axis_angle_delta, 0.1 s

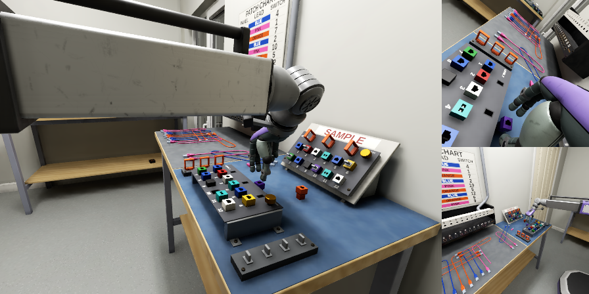R 728 332 74, 1 0 -100, 3 100 0, 37, tips 15 21 122, 24 74 123, 6 73 123, -8 32 78, -18 32 70. Base. Camera 519 -119 285, 22 93 -29, 97 -23 2

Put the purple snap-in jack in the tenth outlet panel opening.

position: 0.9 1.3 -1.8; rotation: 0.03 0.01 1.00 14.5; gripper: 3.7; thumb: 0.0 0.0 0.0; index: 0.0 0.1 0.0; middle: 0.0 0.1 0.1; ring: 0.0 0.0 -0.1; little: 0.0 0.0 0.0
base: 0.0 0.0 0.0
